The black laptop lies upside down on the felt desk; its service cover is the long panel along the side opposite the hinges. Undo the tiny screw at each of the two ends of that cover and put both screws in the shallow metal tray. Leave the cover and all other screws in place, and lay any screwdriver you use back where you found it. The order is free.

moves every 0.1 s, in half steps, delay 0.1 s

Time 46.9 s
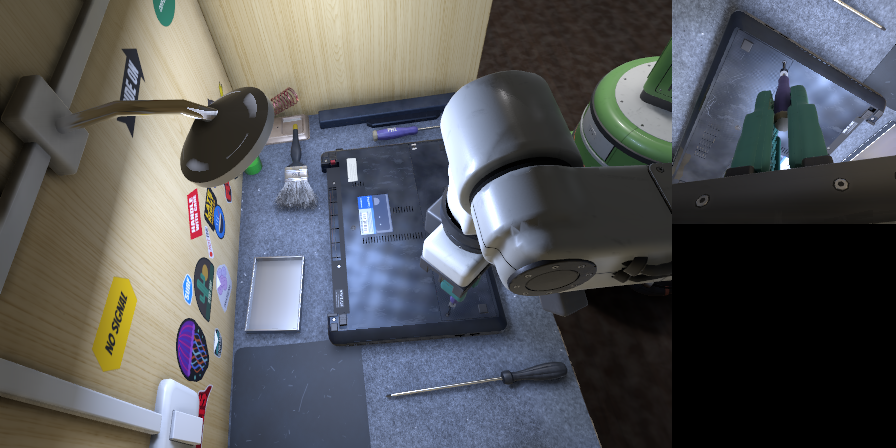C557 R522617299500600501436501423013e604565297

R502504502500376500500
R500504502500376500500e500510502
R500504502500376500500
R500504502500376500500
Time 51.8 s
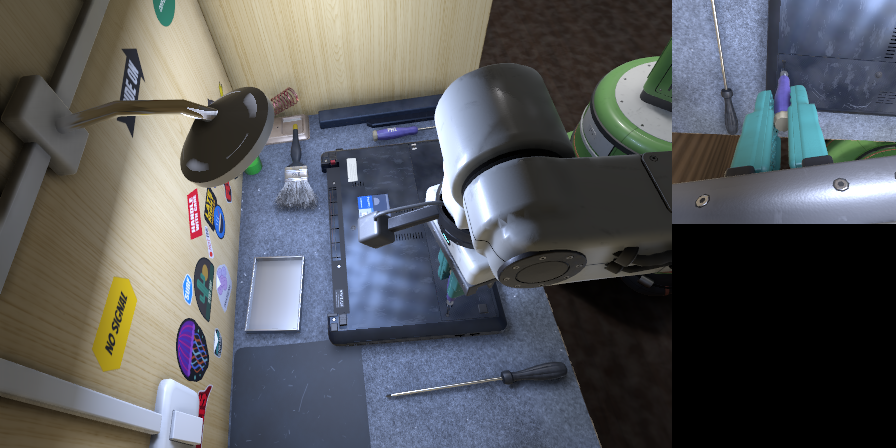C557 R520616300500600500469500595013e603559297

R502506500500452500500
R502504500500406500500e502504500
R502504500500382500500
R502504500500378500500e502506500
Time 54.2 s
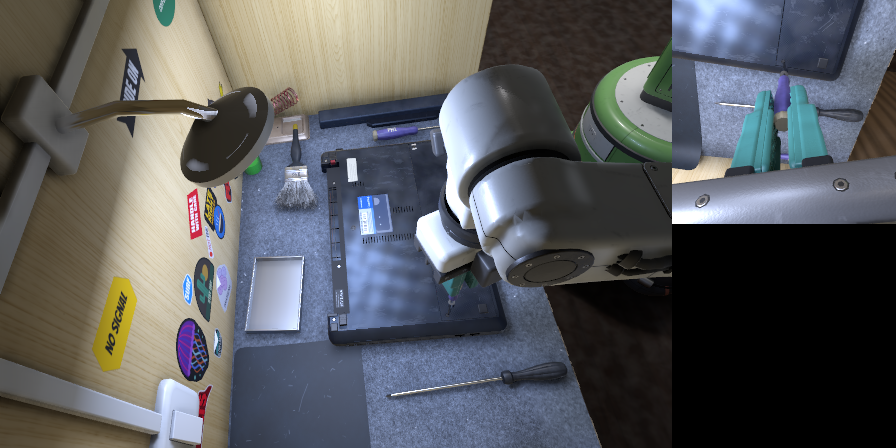C557 R521617300500600500587500549013e603570298

R498504500500376500500
R498502498500384500500
R500498500500426500500
R500492500
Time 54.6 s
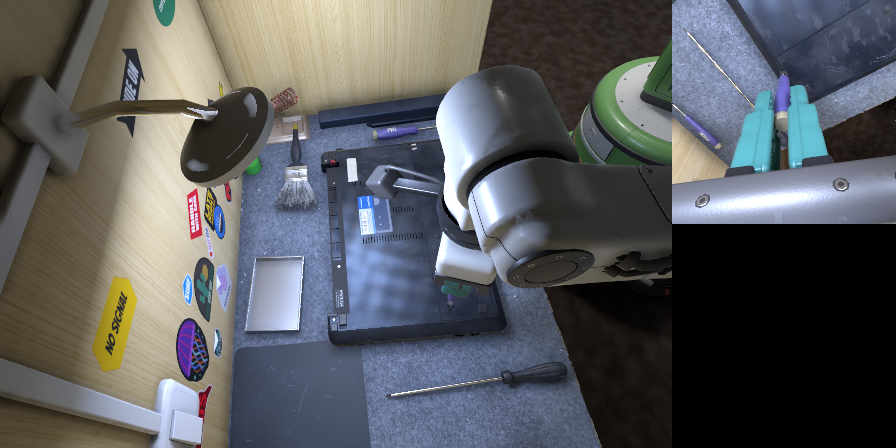C557 R521617300500600500523500597013e602574300

R500482500
R500480500
R500486502
hold
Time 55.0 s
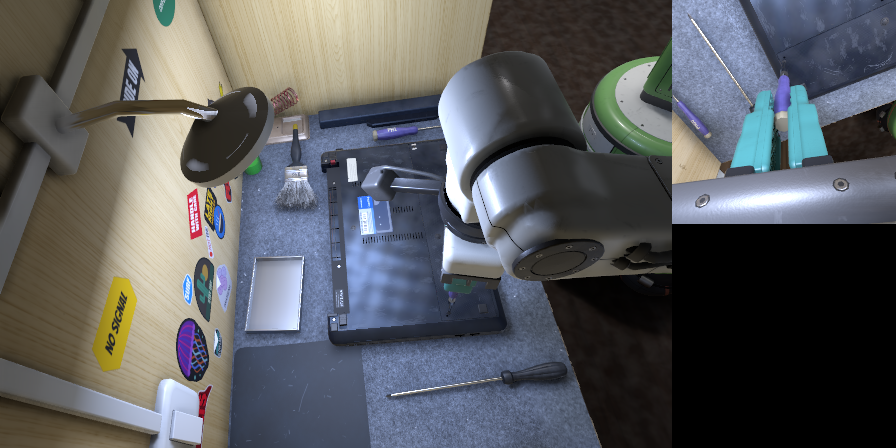C557 R521614300500600500518500598013e602573300

hold
R500500500
hold
hold
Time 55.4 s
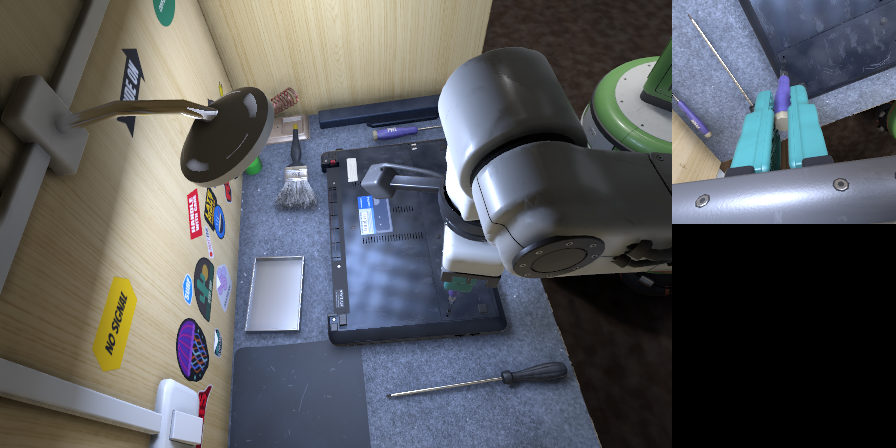C557 R521613300500600500518500598013e601573300

hold
hold
hold
hold
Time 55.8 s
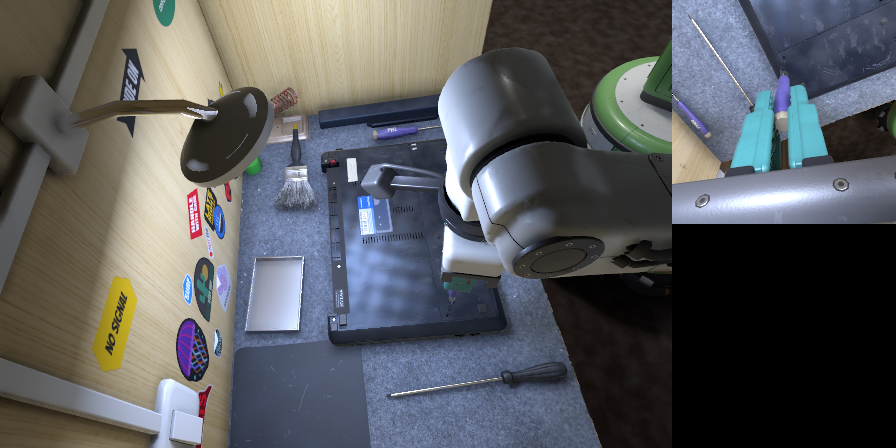C557 R521613300500600500518500598013e601573300

hold
hold
hold
hold
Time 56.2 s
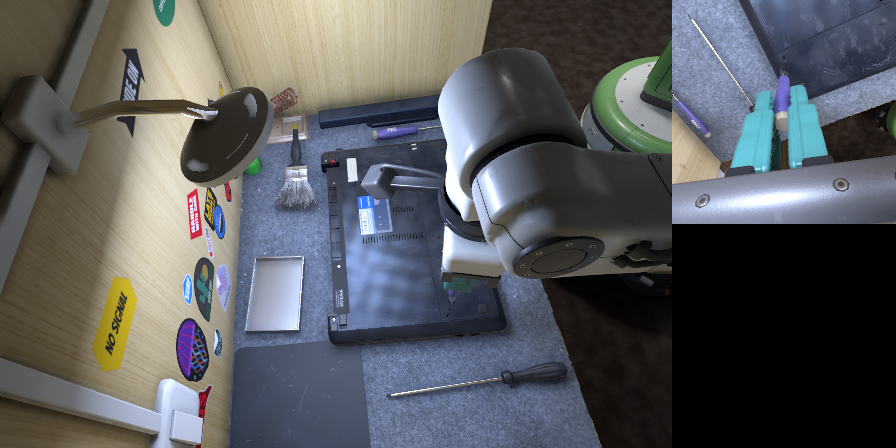C557 R521613300500600500518500598013e601573300

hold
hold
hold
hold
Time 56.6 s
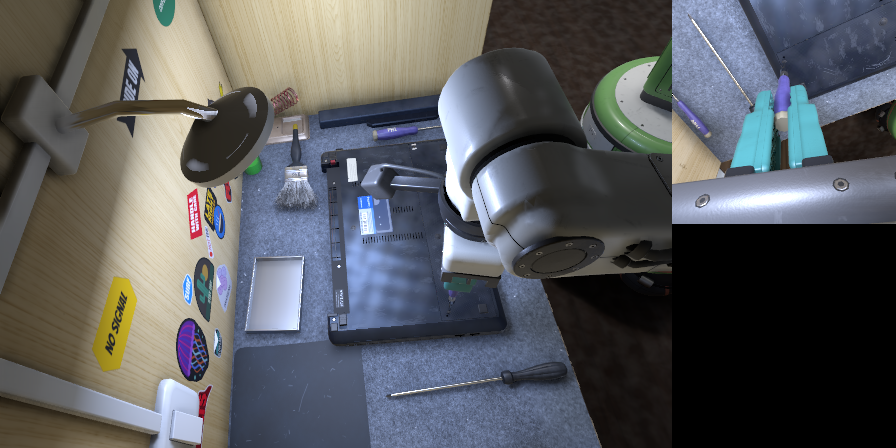C557 R521613300500600500518500598013e601573300

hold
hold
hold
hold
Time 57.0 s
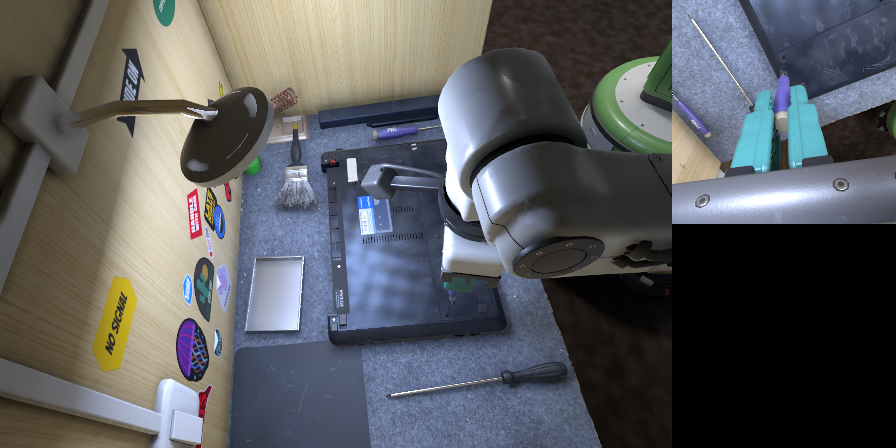C557 R521613300500600500518500598013e601573300

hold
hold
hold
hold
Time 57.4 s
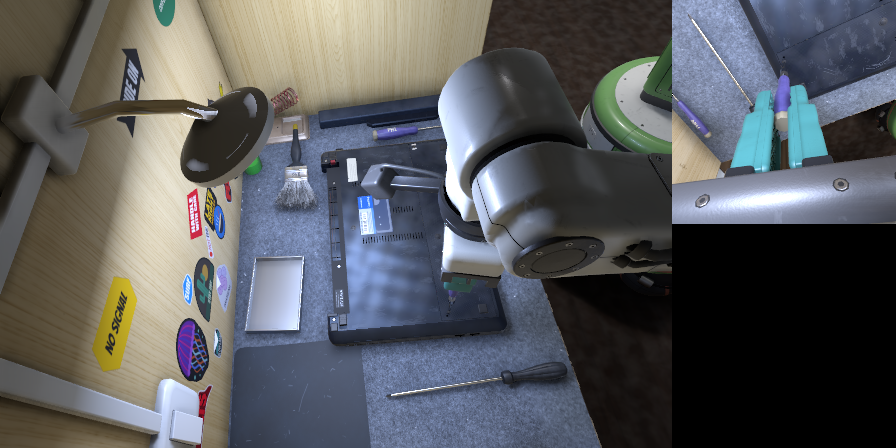C557 R521613300500600500518500598013e601573300

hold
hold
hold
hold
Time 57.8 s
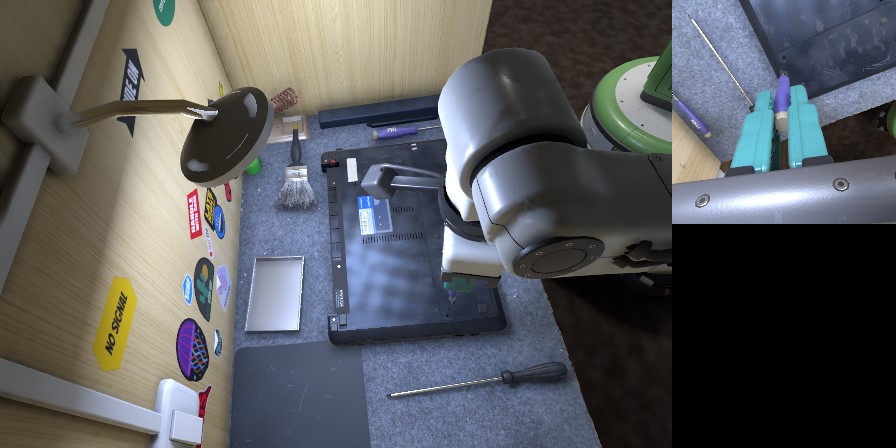C557 R521613300500600500518500598013e601573300

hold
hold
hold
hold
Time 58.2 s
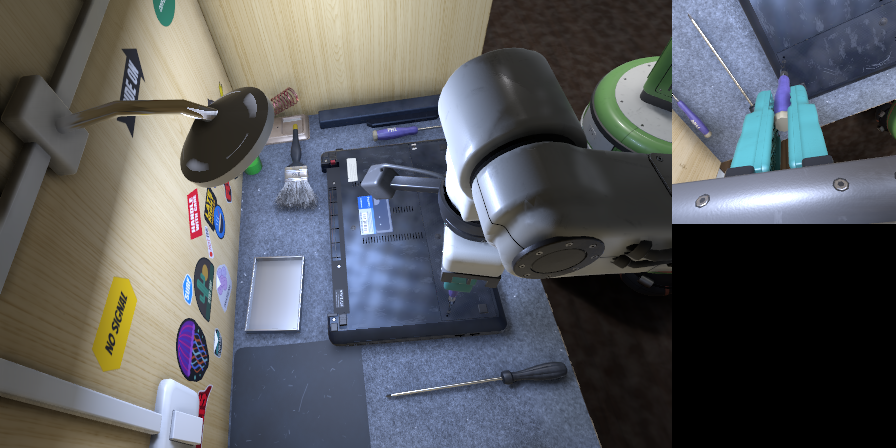C557 R521613300500600500518500598013e601573300

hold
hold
R496494501501512504500e504494497
R492492503499528508500
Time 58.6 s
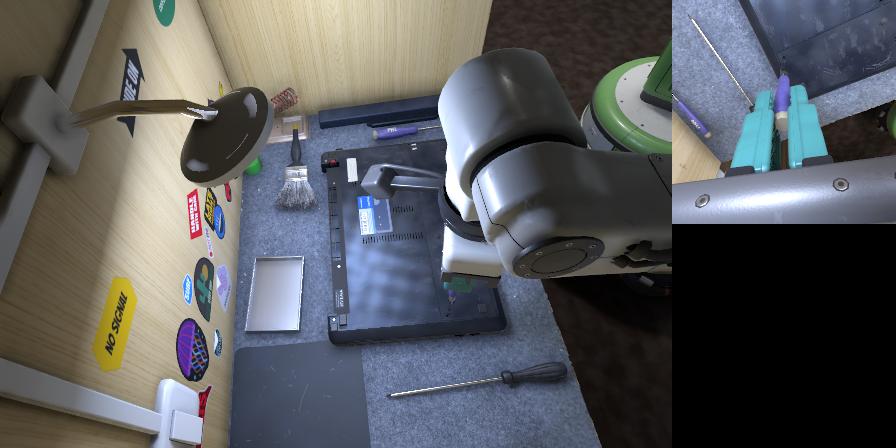C557 R521613300500600500519500598013e601573300

R484490504496552517500
R477490507495574523500e521500493
R473494508492586527500
R469500508486592528500
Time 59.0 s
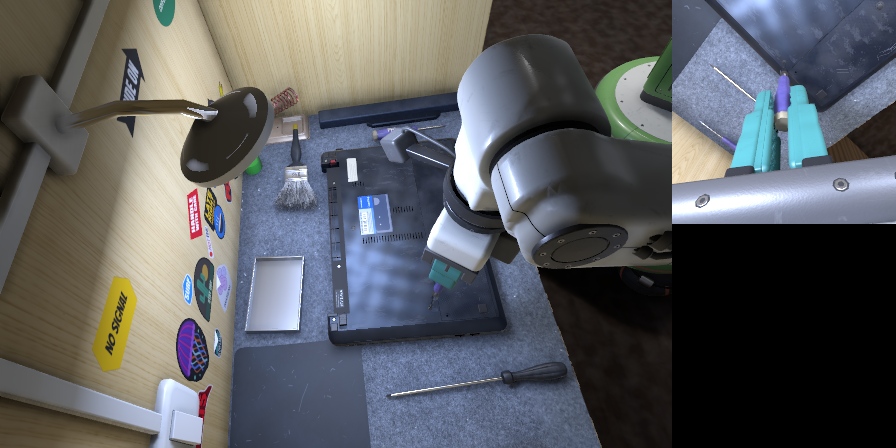C557 R517611301487599500558508581013e604573299

R467504511480594529500
R467504509474592530500e526520498
R467506509470590530500e526518498
R465508509466590531500e524518499
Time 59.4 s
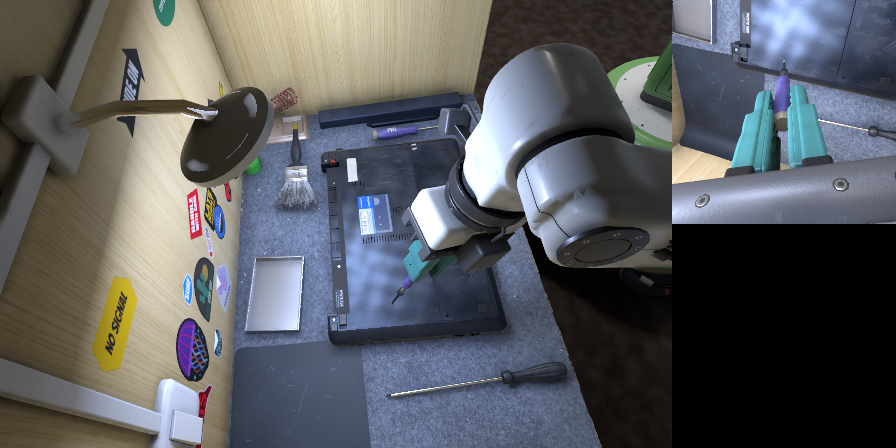C557 R510612303466594501591533525013e609576298

R463512507460588530500
R461514507456584530500
R455518508452582531500
R451522509448580531500e505524507
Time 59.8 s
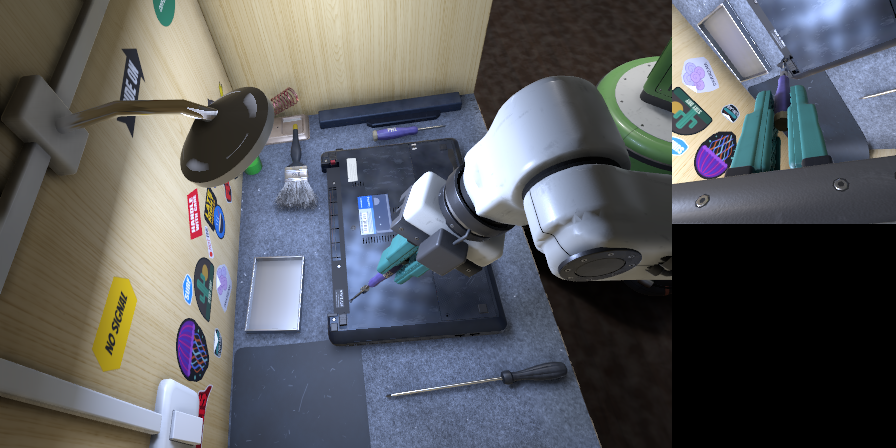C557 R502615305447585501576548457013e613581299

R447526509442576530500
R445526508440570530500
R443530510443562528500
R447532509449552525500
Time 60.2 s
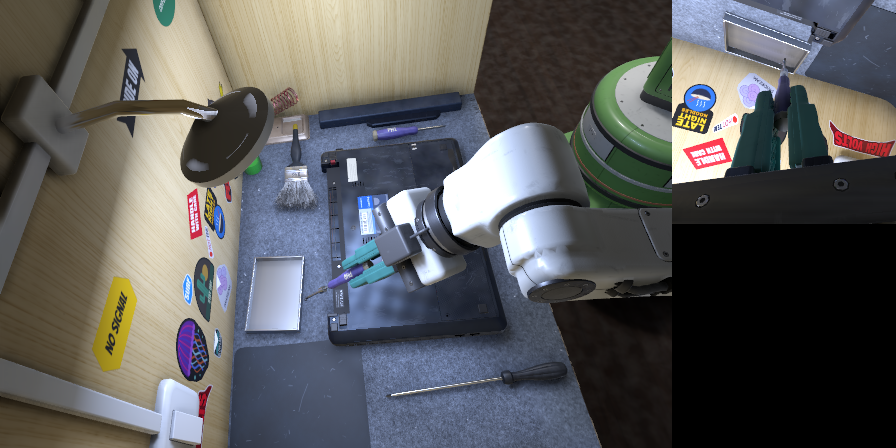C557 R490621306431572502529531409013e613587301

R451532509458540520500e480518513
R456530506466528515500
R468524504477518509500
R480516503487510506500
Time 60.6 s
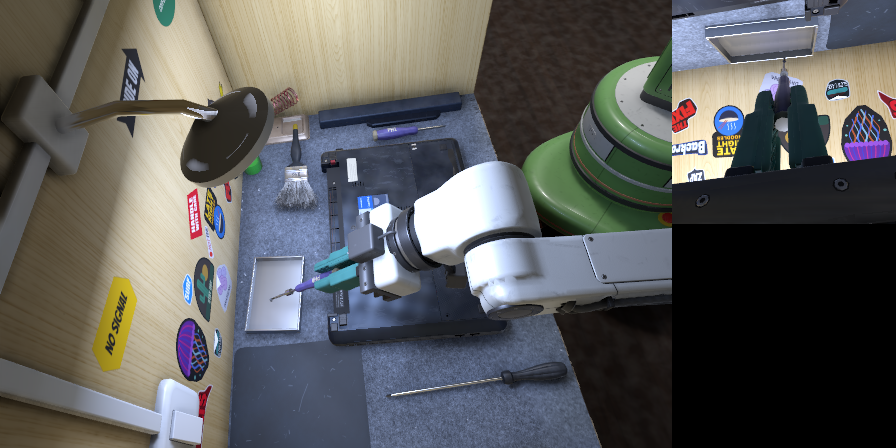C557 R480628308422563502501504400013e609591304

R490506501
R498502500498502500500
hold
hold
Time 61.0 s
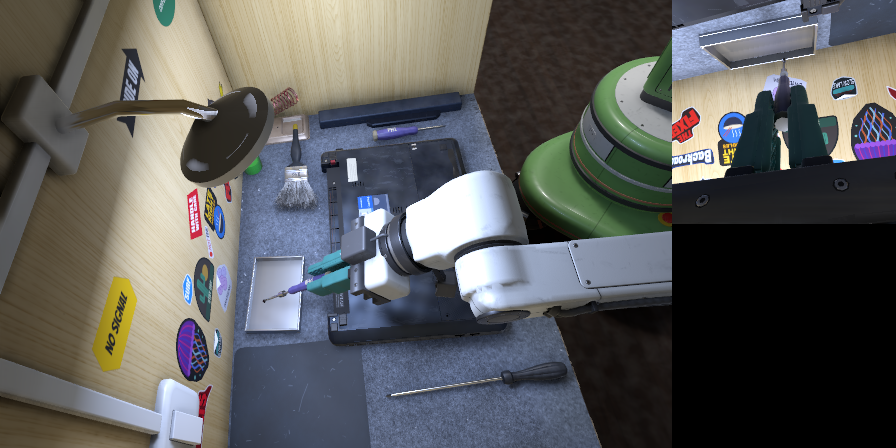C557 R478629308421562502497500400013e607593305

R500498500
R498500500
R494504501
R490508503
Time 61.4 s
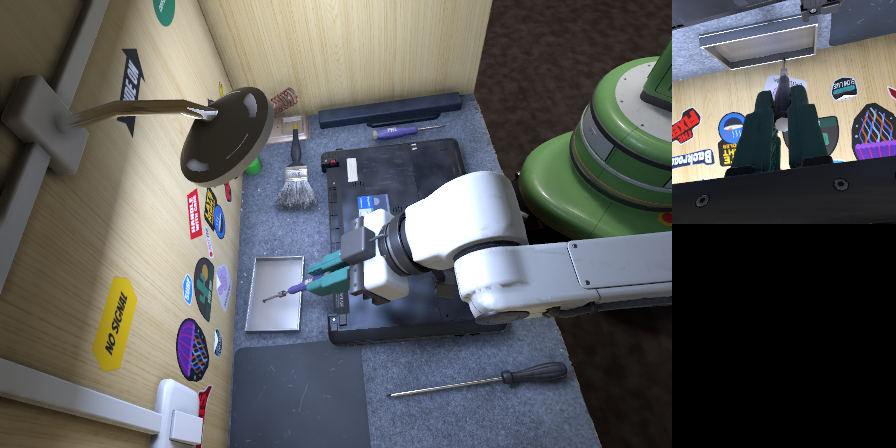C557 R478629308421562502497500400013e607593305

R488512504
R486512502498500500500
R486508500
R488504500
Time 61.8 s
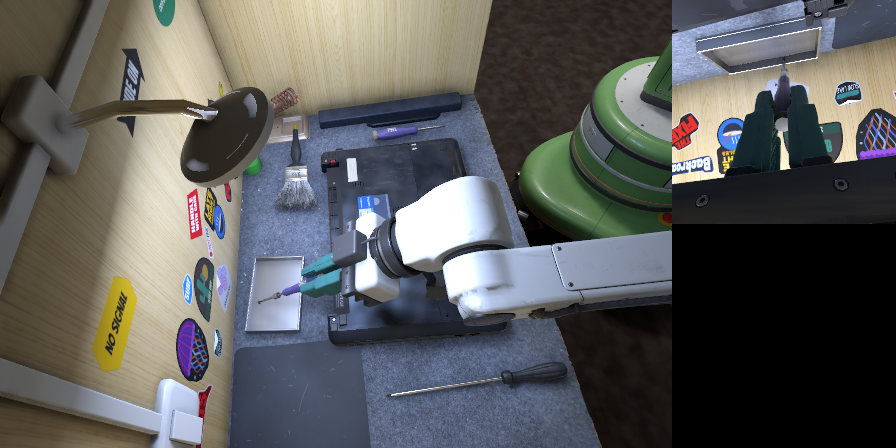C557 R475632308421562502497500400013e604594306

R488502502
R488498502
R490496499
R490496501
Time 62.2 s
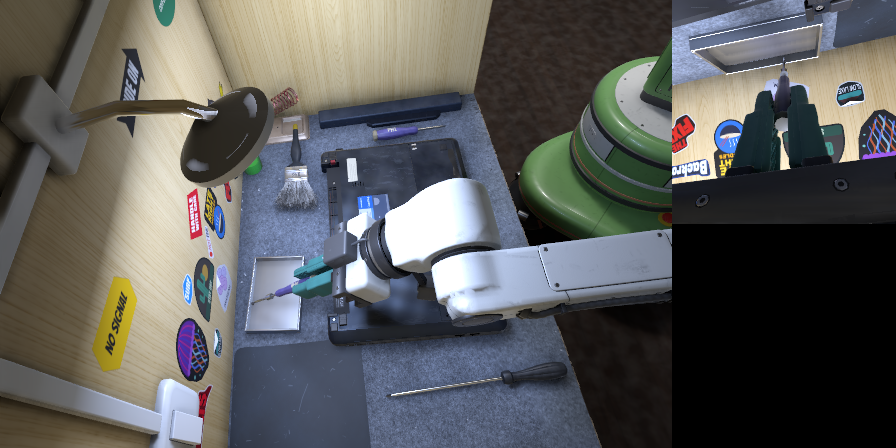C557 R473632308421562502497500400013e602593307

R488496502
R488496500
R490496499
R492494501
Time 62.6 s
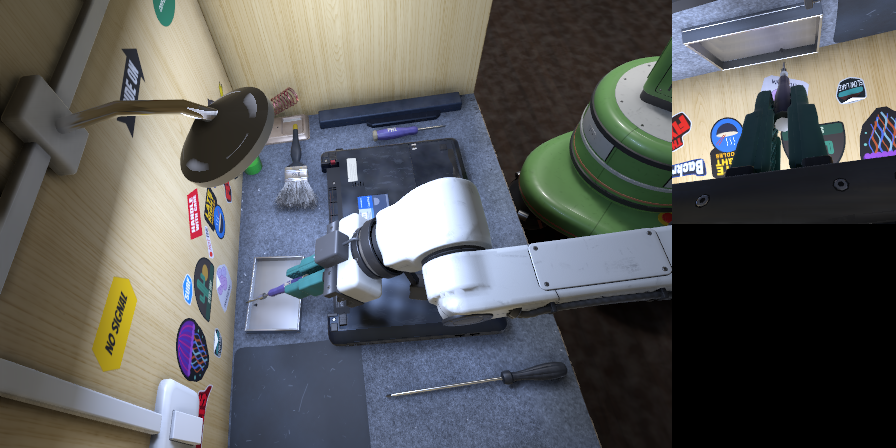C557 R470632308421562502497500400013e599593308

R496490501
R502488500
R510490501
R514494500
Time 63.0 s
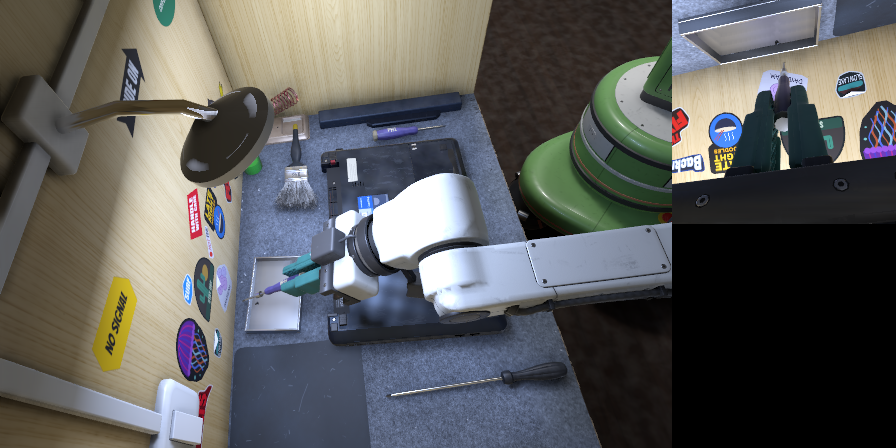C557 R470630308421562502497499400013e598592308

R510496501
hold
hold
R505492507492506499500
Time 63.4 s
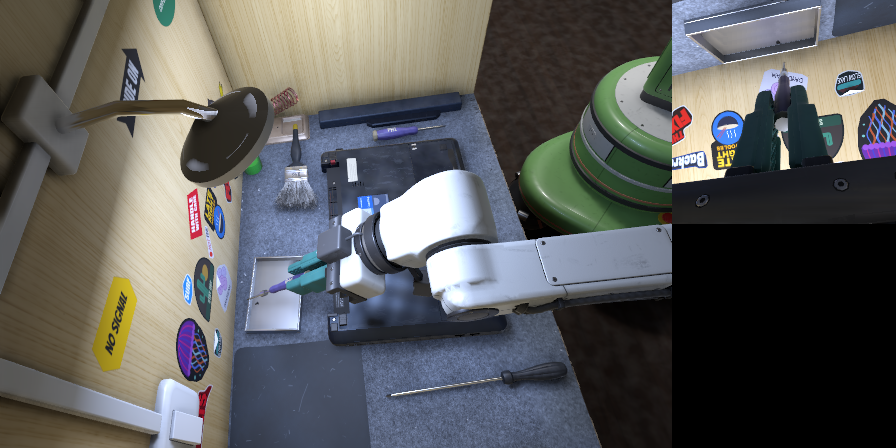C557 R471629309421562502497500400013e600592307

R512482515481514496500e506472485
R524472527464528491500
R534466540452542486500
R541468553439556484500
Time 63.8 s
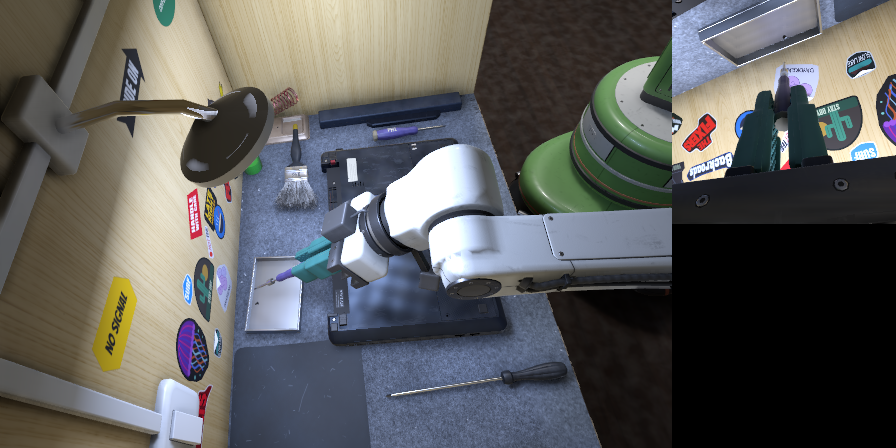C557 R475625313424565501482481403013e601587304

R546474558433566483500
R549480562433574481500e493418481
R549482564435576479500
R549482564437580478500
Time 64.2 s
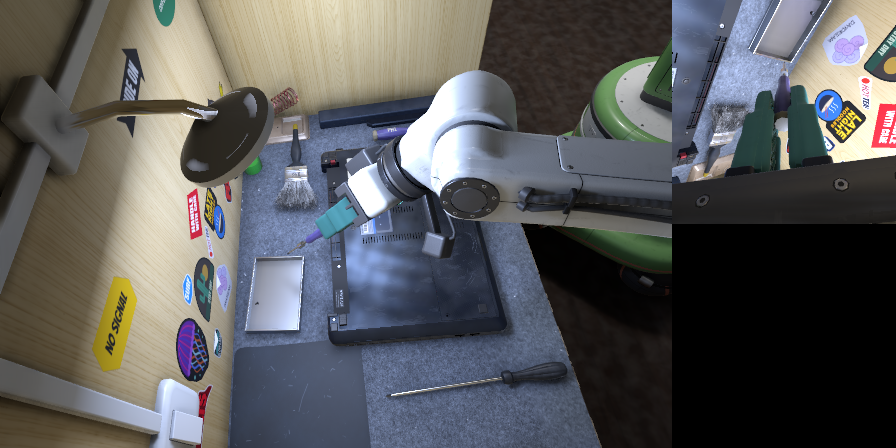C557 R485620325435576502438448442013e602572299

R547482566439582480500
R547484564443584479500e476424503
R547484566447586479500
R545486567449590481500
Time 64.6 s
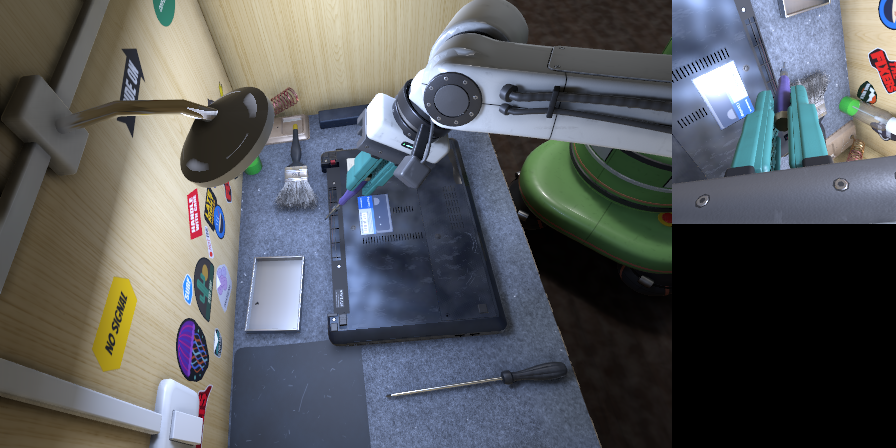C557 R495616339448585501415448513013e598556299

R545488567453592480500e470442516
R545486567457592480500e464450521
R545488567461594479500e465454523
R545490567465596481500e463464525
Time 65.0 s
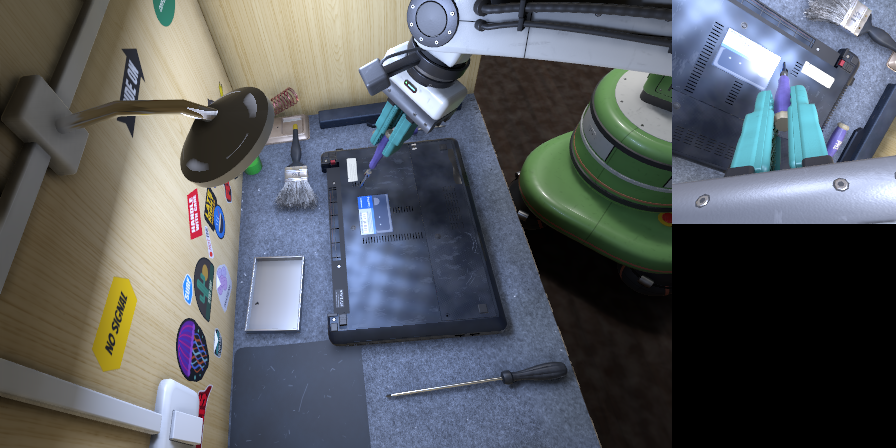C557 R504614353463593501441475577013e591543302

R545490567469598480500e463474525
R545492567473596479500e463480525
R541496563477592481500e461484527
R536504554484582484500e467496523
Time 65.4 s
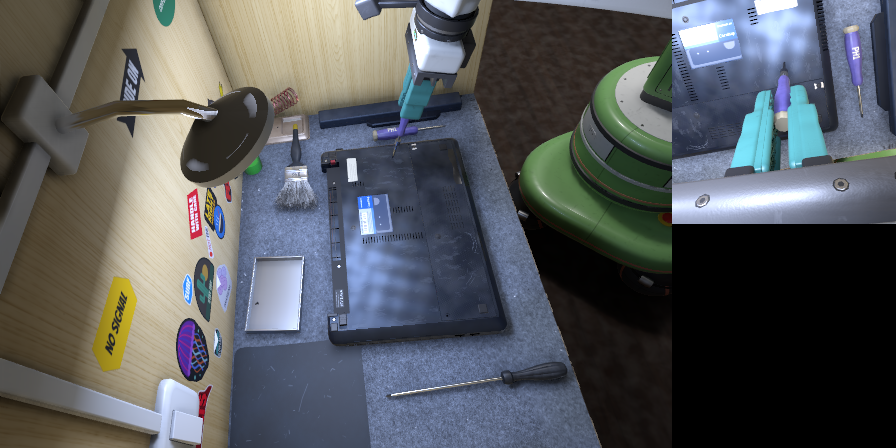C557 R514612367478597501505500600013e583537307

R530512542488566487500e472506518
R522512529493546491500e482504513
R513510518497528494500
R505504507499514496500
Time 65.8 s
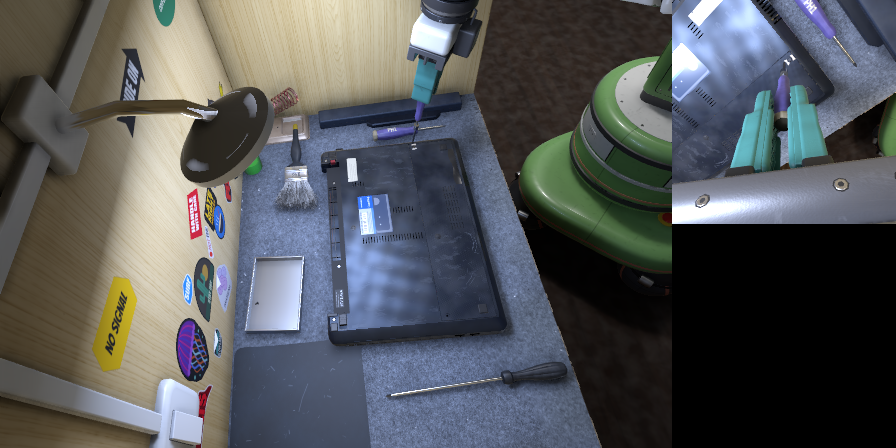C557 R519614375487599501547505588013e577537311

hold
hold
hold
R500506502500502500500
R501512504498504500500
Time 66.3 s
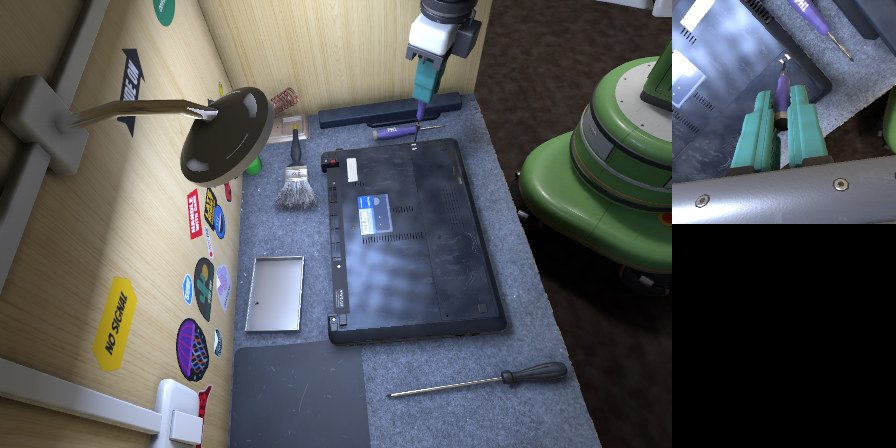C557 R520615376488599502551505586013e577537312

R500514502
R500512500
R500512498
R502512500
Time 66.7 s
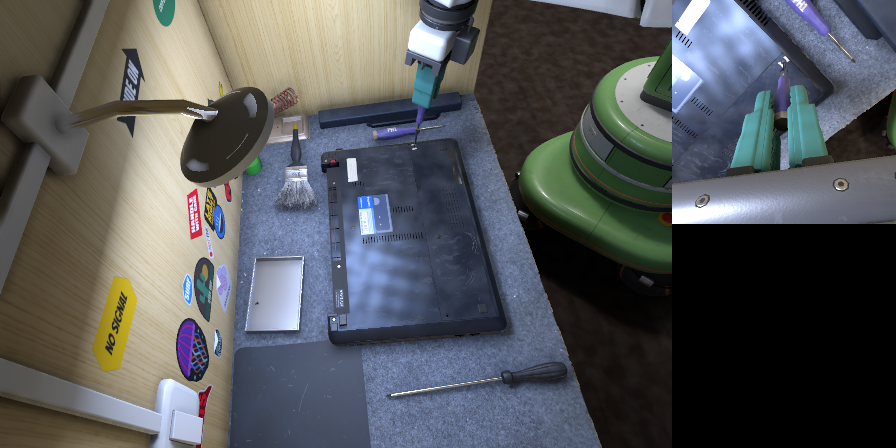C557 R520617376488599501552505585013e576539312

R502516500
R502520498502496500500
R502520498504476499500
R500520498508452499500e498510500
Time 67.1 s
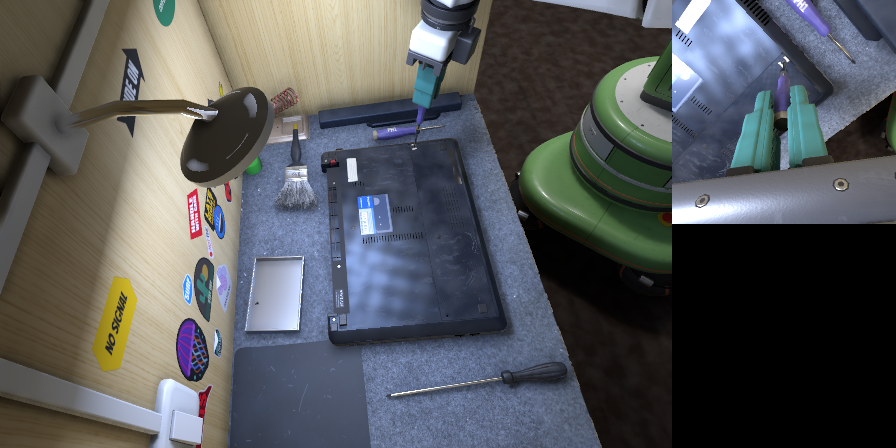C557 R520617376487599501549505587013e576539312

R500520498510430497500e498506500
R500520498510418497500e496512501
R500520498510410497500e496512501
R500520498512412496500e498508500
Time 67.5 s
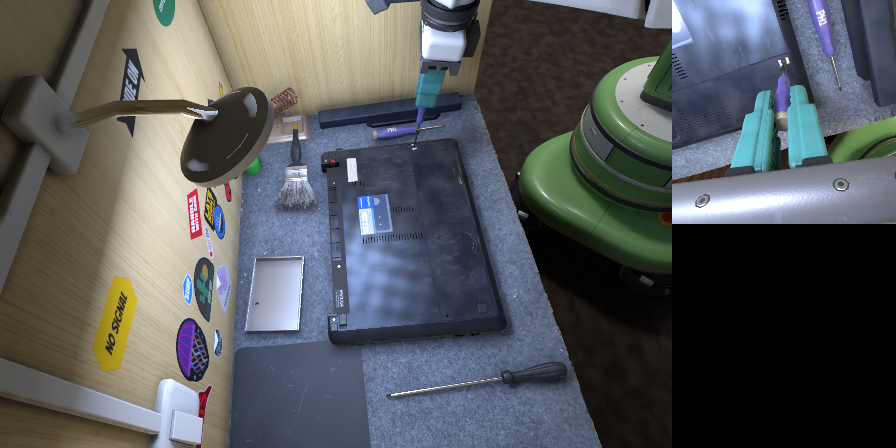C557 R520617376487599501501499600013e576539312

R502520498508440499500e500512498
R502520498e500510498
Re496514501
hold
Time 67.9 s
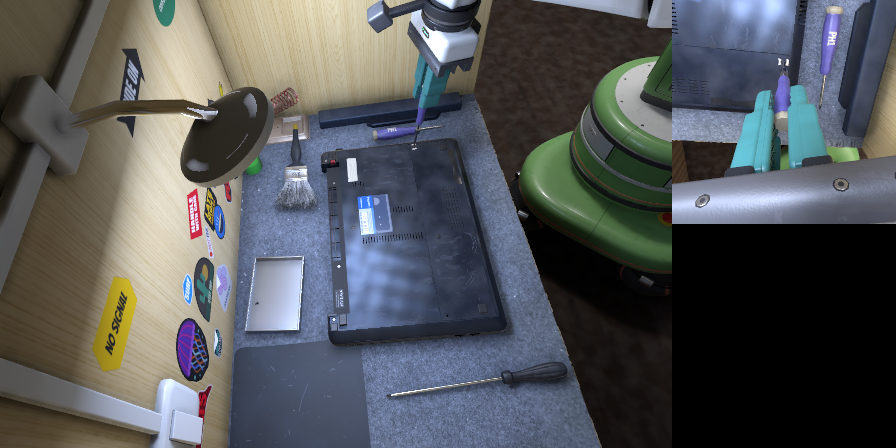C557 R520617376487599501467494594013e576539312

hold
R500512498506450497500e496504503
R499504496514400496500e502496500
R501504496516380496500
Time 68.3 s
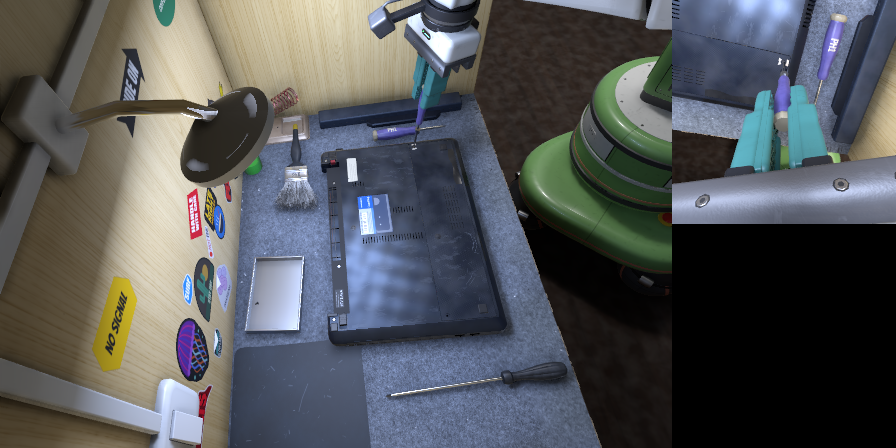C557 R520617376487599501446492584013e576539312

R502504498514378496500e498502500
R504504499514376496500e496498503
R504504499514376496500
R504504499514378498500e500498500
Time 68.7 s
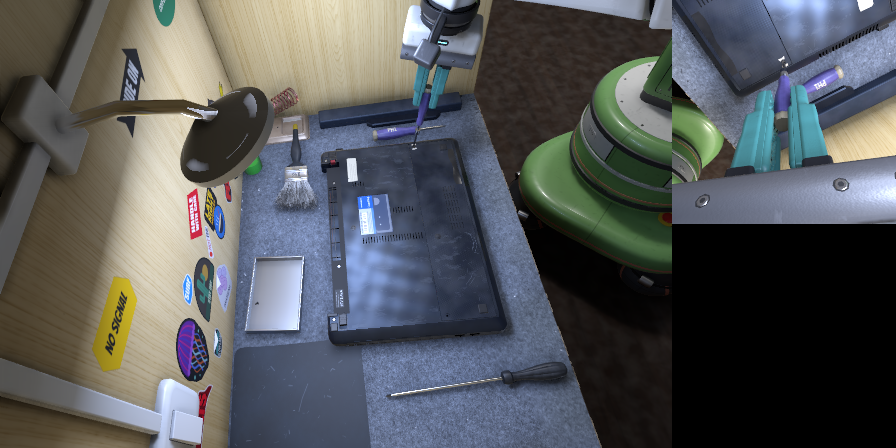C557 R520617375487599501401487510013e577538312

R504504499516378496500e500492502
R504504499516376496500
R504504501516376496500
R504504503514378496500e496498503
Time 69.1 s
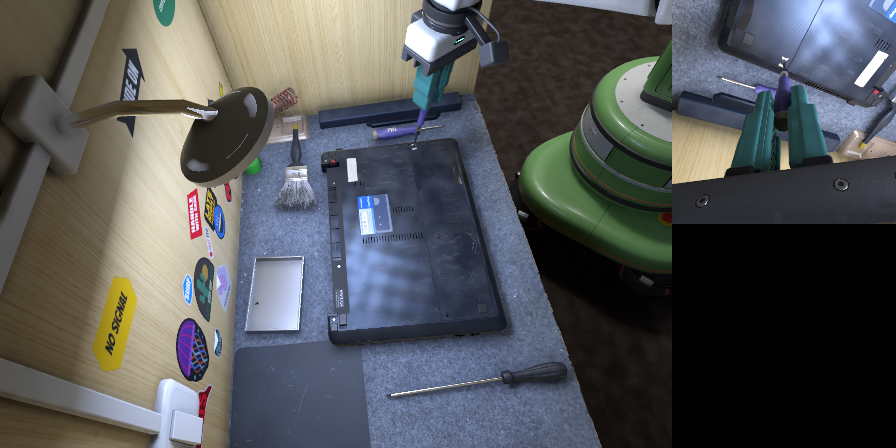C557 R520617375487599502431492428013e577537312

R503504504516378496500
R503504504516376496500e496498503
R503504504516376498500
R503504504516378498500e498496502
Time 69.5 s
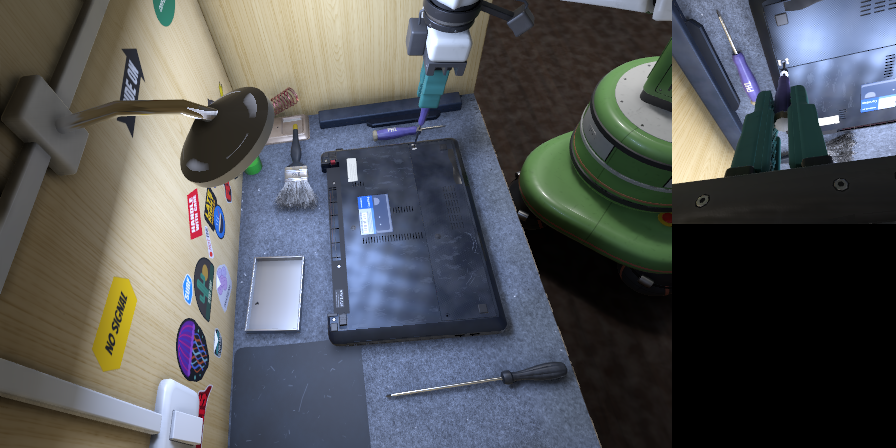C557 R521617376487599501512503401013e577537312

R500504502516378498500
R498504502516378496500e496498503
R498504502516376496500
R498504502516376498500e498494502
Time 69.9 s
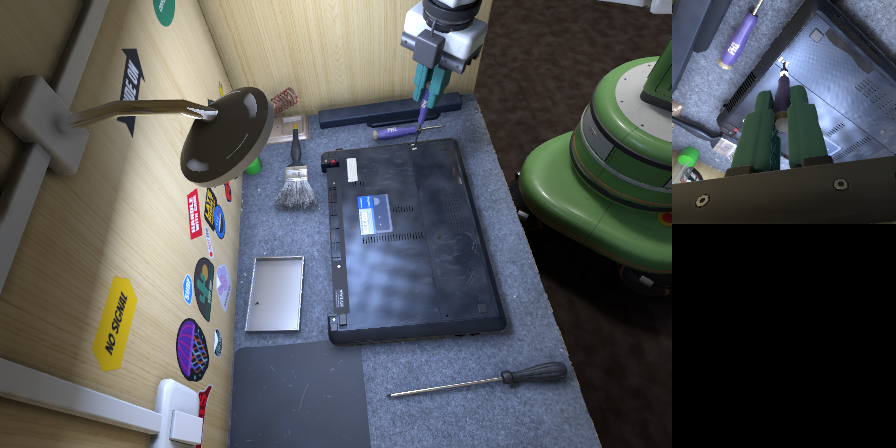C557 R520617376488599501584511447013e576536313

R498504502516378498500
R498504500516378498500e498496502
R498502500514384498500
R500498500510426499500
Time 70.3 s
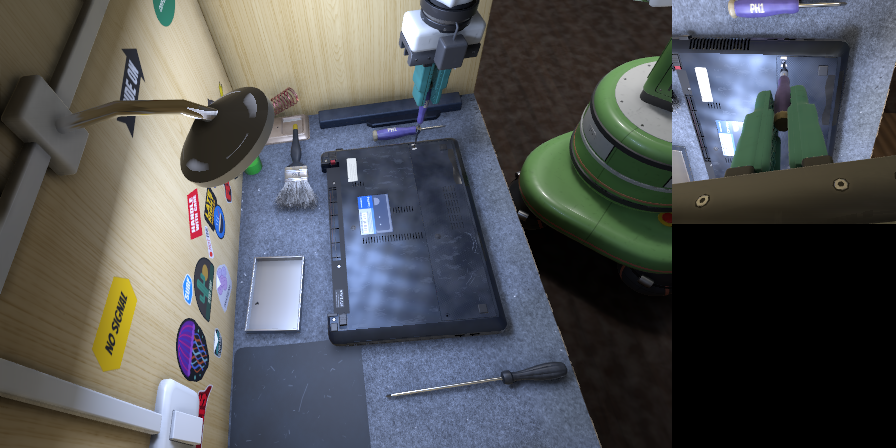C557 R520617376488599501594511533013e575535313

R500494500502480500500
R500492502494544501500e502492500
R502496502488592502500e500500500
R504498499486616502500e503506496
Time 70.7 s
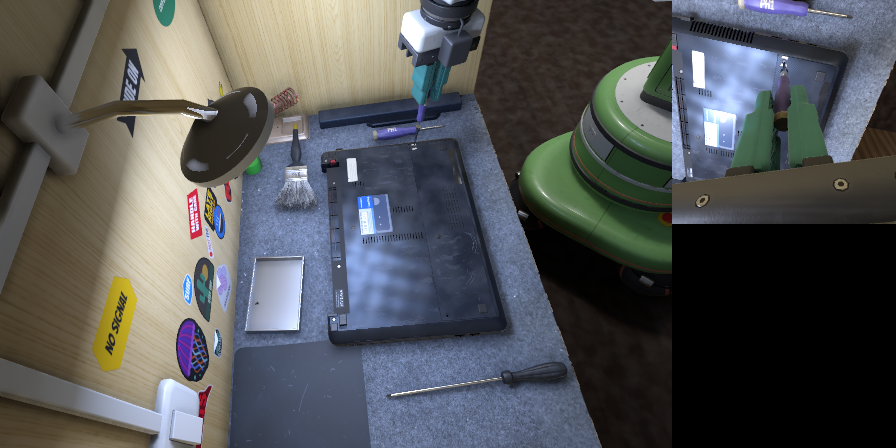C557 R520616377488599501594511531013e576534313

R504500499486620502500
R502500500486620502500e502506498
R502500498486622502500
R502498498484622502500e502504498
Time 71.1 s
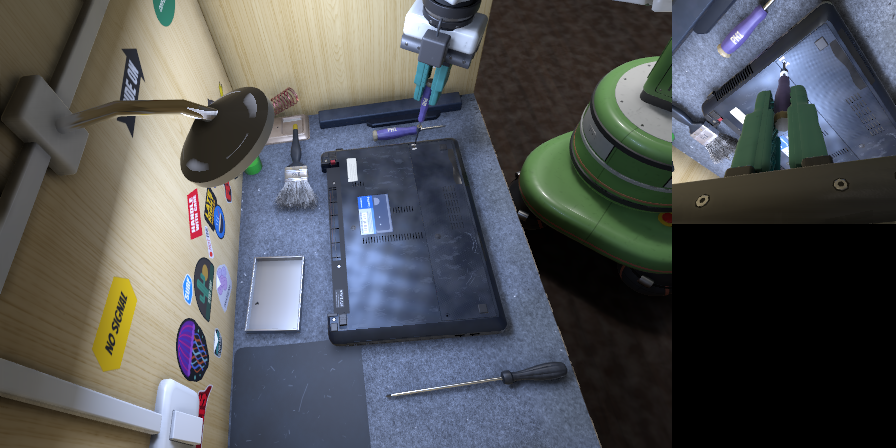C557 R521616376488599501584511447013e576536312

R502500498484622502500e500502500
R502500498484622500500
R499500496486622500500e502504498
R500500498486622502500
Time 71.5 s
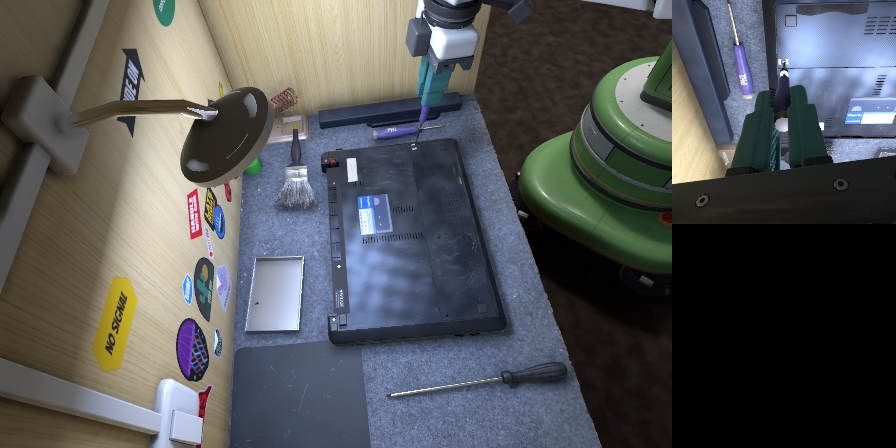C557 R521616376488599501511502401013e577537312

R500500498486622502500e502502498
R498500498484620502500
R498498498484620502500e500500500
R498498500486622502500e500504500
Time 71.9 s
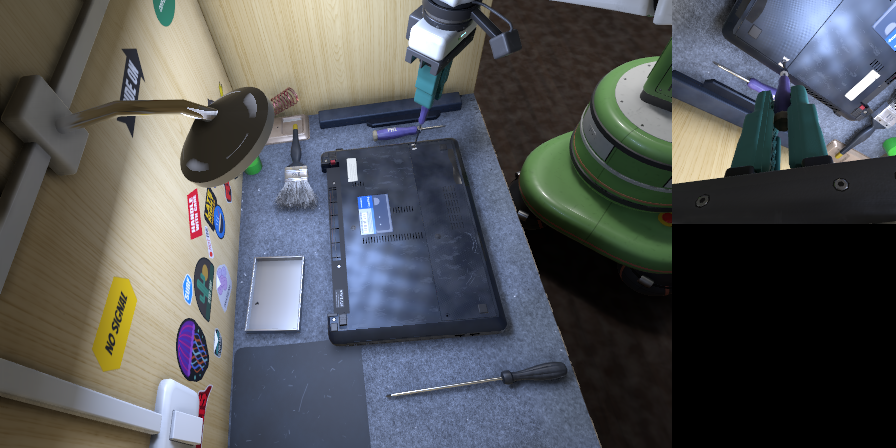C557 R520616375488599501430492429013e577538311

R498498498486622502500e500504500
R496500501486622502500e498504500
R498500500484622502500
R498500502484622502500e498504500
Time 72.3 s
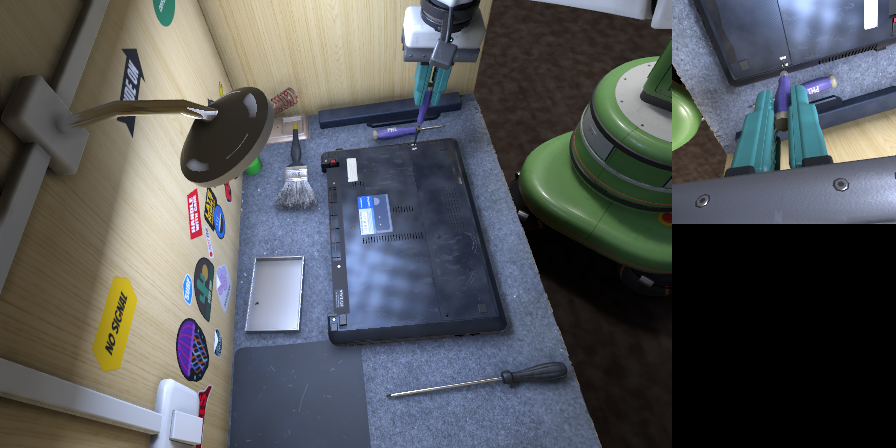C557 R520616375488599501401488511013e577539311

R498498502486622502500e498500502
R498498502486622502500
R498498502486622502500e500500500
R499500504486622502500
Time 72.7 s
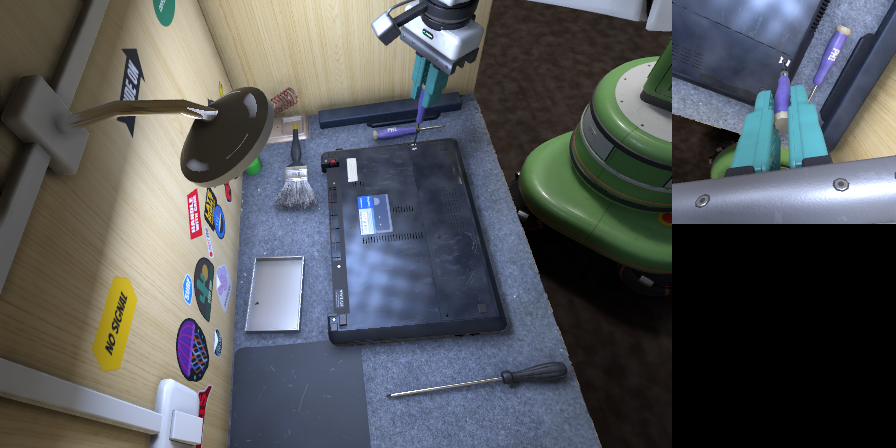C557 R520616375488599501447493585013e576539312

R501500504486622502500e498498502
R501500504486622502500
R501498504486614502500e498504500
R500500502492572501500
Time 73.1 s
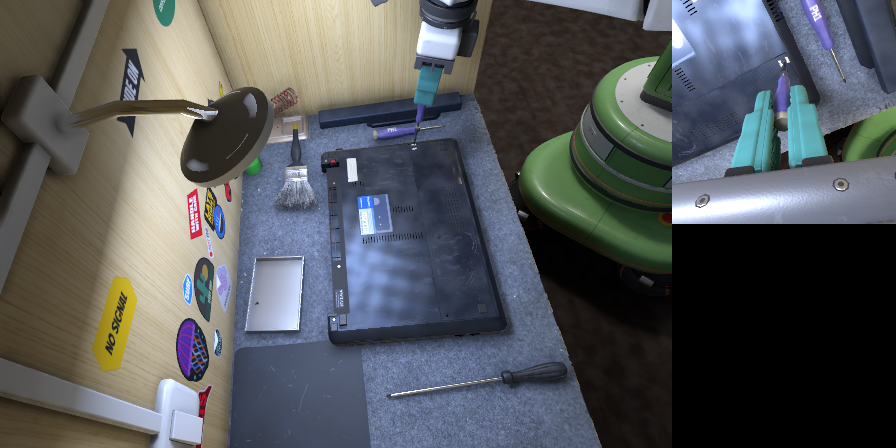C557 R519616376488599501533503594013e576540312

R502500500496526501500
hold
R500498500500500500500
hold
R500500500
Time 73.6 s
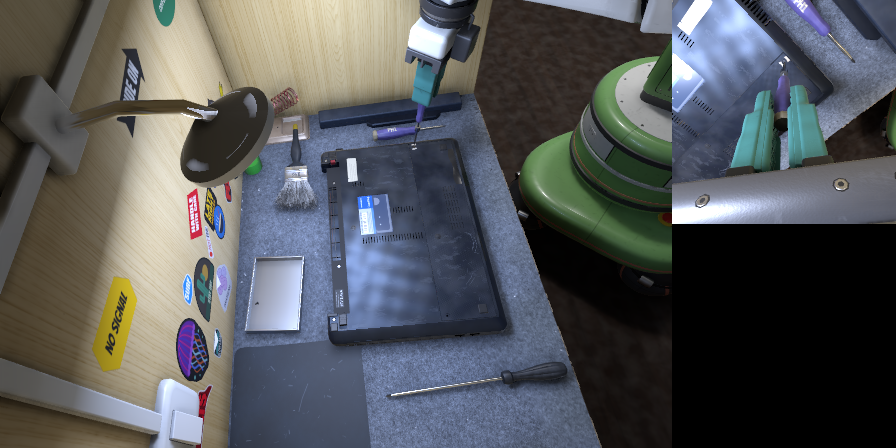C557 R520616376488599501552505585013e576540312

hold
R502506500
R502510500500492500500
R500506500506452499500e498498502
R498504498512406498500
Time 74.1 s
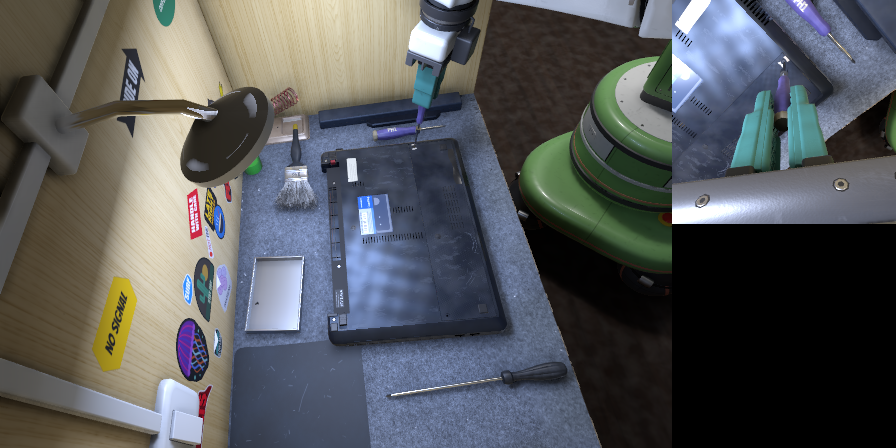C557 R520617376488599501550505586013e576541312

R500504498514382498500e500500500
R500504498514378498500
R500504498514378498500e500500500
R501504496514378498500
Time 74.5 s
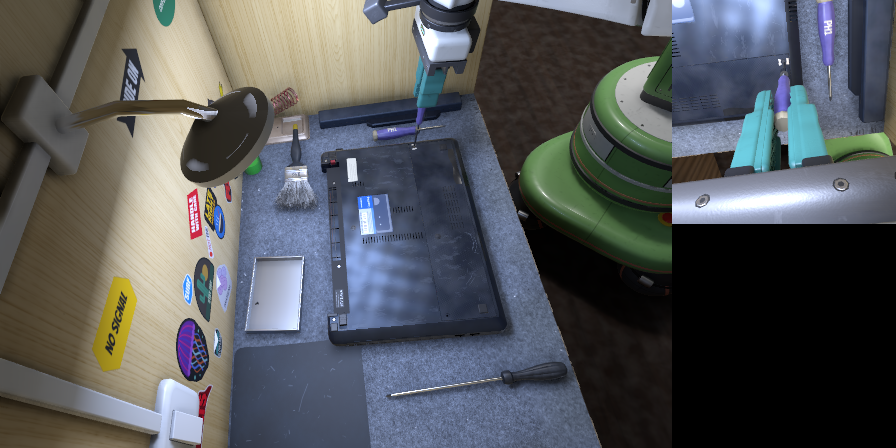C557 R520617376488599501477496597013e576540312

R501504496514376498500e500500500
R502504498514376498500e500496500
R504504497514376496500
R504504497514378498500e500500500
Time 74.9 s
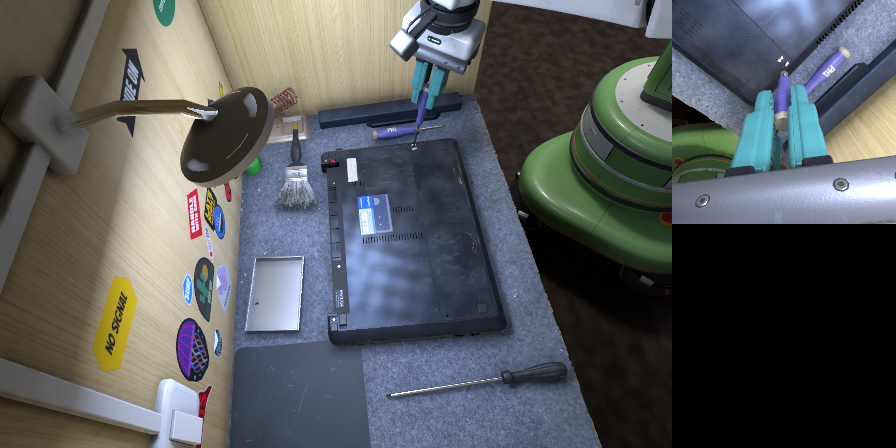C557 R520617375487599502410488542013e577540311

R504504499514378498500e500496500
R504504499516376496500
R504504499516376496500e498500502
R504504501516378496500
